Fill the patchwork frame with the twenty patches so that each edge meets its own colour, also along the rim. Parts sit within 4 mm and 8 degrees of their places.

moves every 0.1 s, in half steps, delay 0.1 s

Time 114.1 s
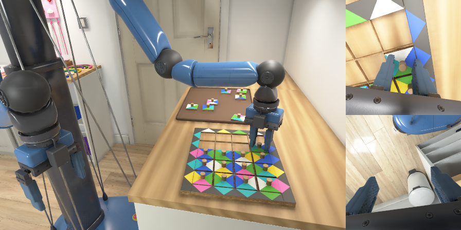C527 R436592338500600500549500587094e375557383 L566606391500600500579499438033e497547432

L498484501
L499468503
L499464510500496500500
L499470524500492500500
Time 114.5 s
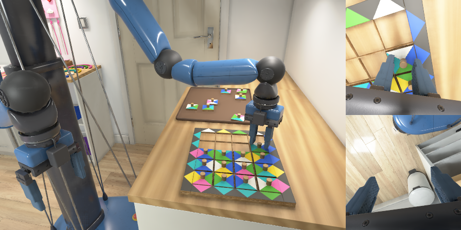C527 R436592338500600500549500587094e375557383 L565603391501600500579499438033e496547433

L499480543500486500500
L499488562500478500500
L497496585500472500500
L498498601500468500500
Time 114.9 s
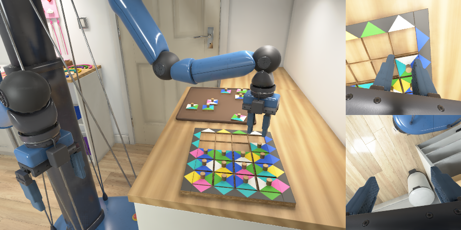C527 R436592338500600500549500587094e375557383 L565598401501600500585499448033e494550437

L497500611501464502500
L497500611501462502500
L496500606500464500500
L495500598500468500500
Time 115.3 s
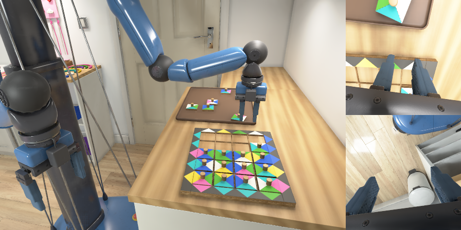C527 R436592338500600500549500587094e375557383 L565598424501600499596499472033e489554448

L498504579500474500500
L498508560503480501500
L498516539503486501500
L499522522500492500500
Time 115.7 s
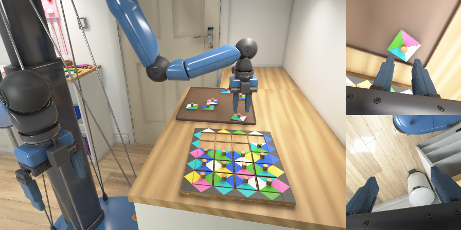C527 R436592338500600500549500587094e375557383 L564598441501600499600499491033e486556454

L499516510
hold
hold
hold
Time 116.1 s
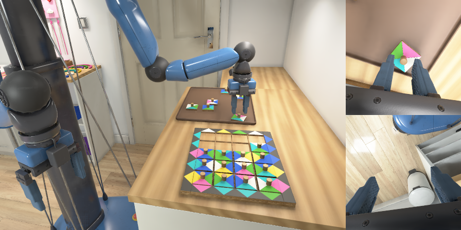C527 R436592338500600500549500587094e375557383 L564602446500600499600500497033e485557455

L502514499
L502528499
L500526500
L500516500500500500473
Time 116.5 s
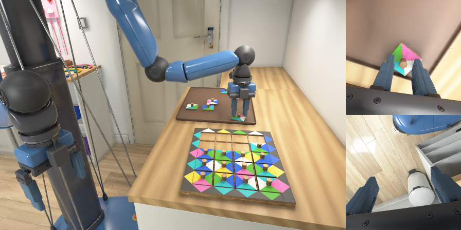C527 R436592338500600500549500587094e375557383 L564606445500600500600500496033e485557455

hold
hold
L500500500
hold
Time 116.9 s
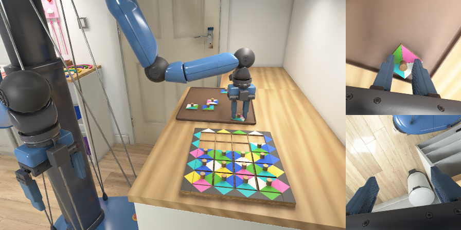C527 R436592338500600500549500587094e375557383 L564607445500600500600500496027e485557455

hold
hold
hold
L500496500
L500480500
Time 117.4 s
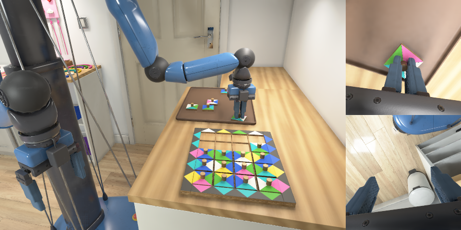C527 R436592338500600500549500587094e375557383 L564607445500600500600500496012e485557455

L500462500500498500500
L498458494500494500500
L496464486500486500500
L494476475500474500500
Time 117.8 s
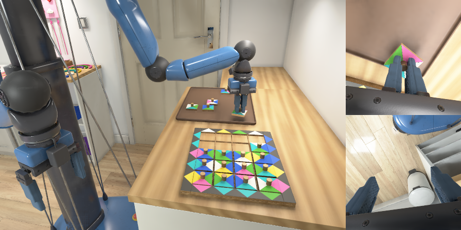C527 R436592338500600500549500587094e375557383 L564600444501600500600499500012e485557455

L492484465500462500500
L489492453501450502500
L486498445501442502500
L486500440500436500500
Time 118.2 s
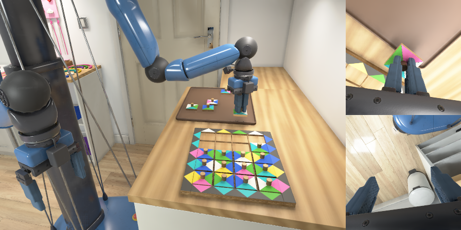C527 R436592338500600500549500587094e375557383 L562597436500600501595499532012e485556452

L485500439500432500500
L487500438500432500500
L487500438497432499500
L485500436497432499500
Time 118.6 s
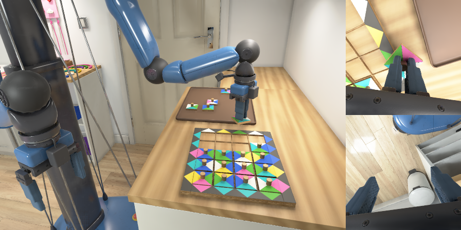C527 R436592338500600500549500587094e375557383 L559597422501600501566499575012e485556448

L484500437500432500500
L484498437500432500500
L487498438500432500500
L487500442498436501500
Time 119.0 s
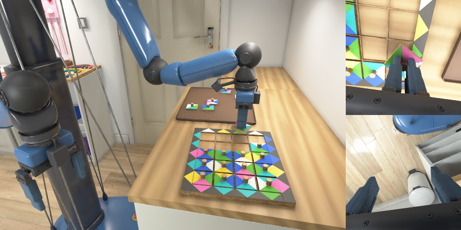C527 R436592338500600500549500587094e375557383 L555597407501600501520499598012e485555443

L487500446498442501500
L491504456500452500500
L493512467500462500500
L493526478500474500500
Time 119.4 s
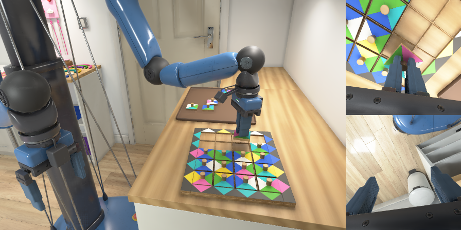C527 R436592338500600500549500587094e375557383 L553598396500600501479499598012e486554438

L497532488499486498500
L500522496
hold
hold
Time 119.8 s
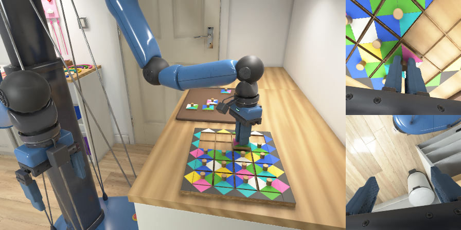C527 R436592338500600500549500587094e375557383 L552603394500600501470499595012e486554437

hold
L498504501
L498510501
L500514500
L500512500
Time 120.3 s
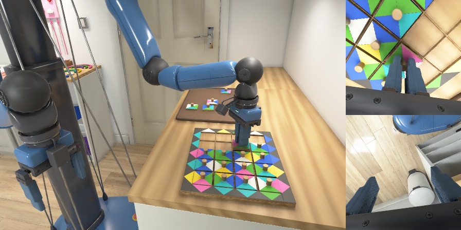C527 R436592338500600500549500587094e375557383 L552605394500600501470499595012e485554437

L500508500
L500504500500498500521
hold
hold
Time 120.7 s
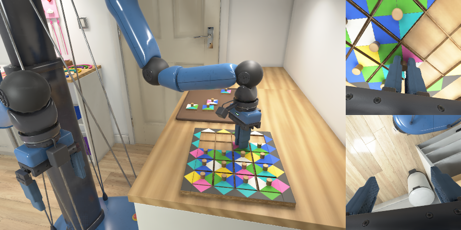C527 R436592338500600500549500587094e375557383 L552606394500600501469499595012e485554437

hold
hold
hold
L500498500
L500484500
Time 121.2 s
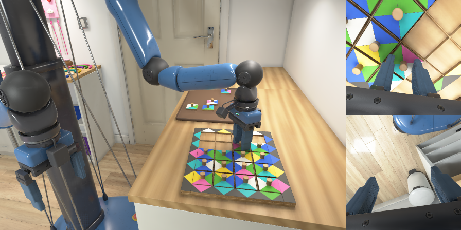C527 R436592338500600500549500587094e375557383 L552606394500600501469499595033e485554437

L499468503
L501464513
L503470527
L504480547
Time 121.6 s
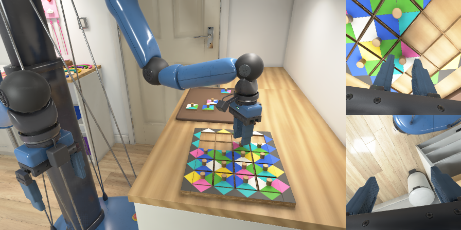C527 R436592338500600500549500587094e375557383 L552601395501600501469500595033e486554438

L508488568
L511494592
L512500608
L513500617
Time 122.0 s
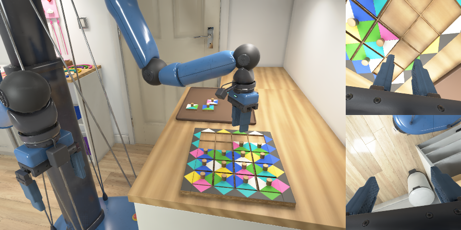C527 R436592338500600500549500587094e375557383 L554598410500600500469500595033e484556444

L515500621
L514500624
L514500624
L514500624
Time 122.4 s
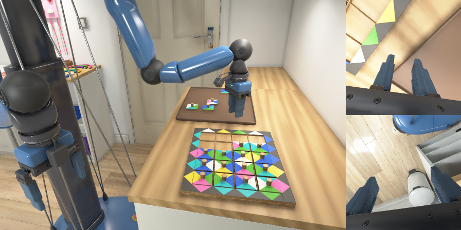C527 R436592338500600500549500587094e375557383 L557598437500600500469500595033e481558453

L514500624501498502500
L514500624
L514500624
L516498622502500499500
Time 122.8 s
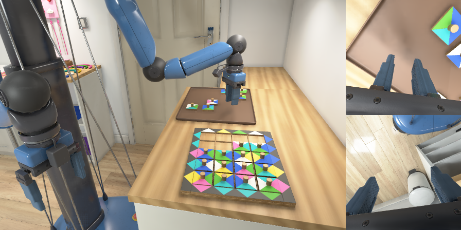C527 R436592338500600500549500587094e375557383 L560598465499600500468500595033e483558461

L516498622
L517498624
L516500622
L514500616
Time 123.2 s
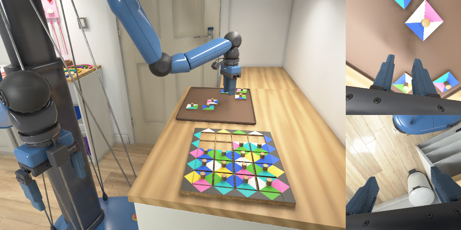C527 R436592338500600500549500587094e375557383 L563598492500600500468500595033e489555470

L512500606
L511502585502498499500
L508506566
L506514543
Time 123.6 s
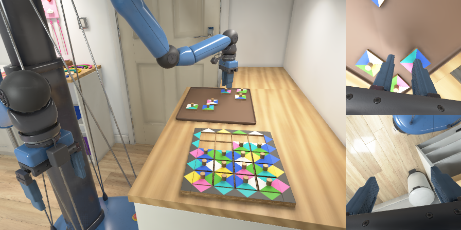C527 R436592338500600500549500587094e375557383 L566598516500600500468500595033e495549480

L503520524
L501514509
L501504502
hold
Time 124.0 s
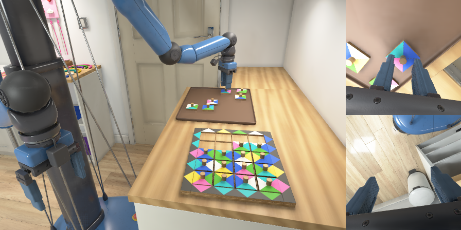C527 R436592338500600500549500587094e375557383 L567602522500600500468500595033e497547484

hold
L500516500
L500530500
L500526500
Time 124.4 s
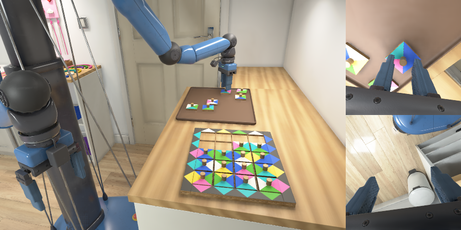C527 R436592338500600500549500587094e375557383 L567604522500600501468499595033e497547483

L500516500500500500473
hold
hold
hold
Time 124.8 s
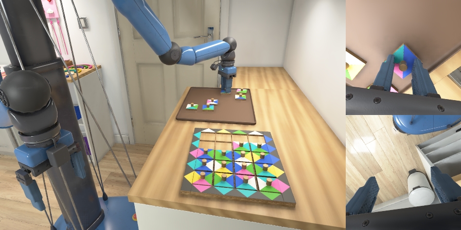C527 R436592338500600500549500587094e375557383 L567607522500600501468499595033e497547483

hold
L500500500
hold
hold
L500496500
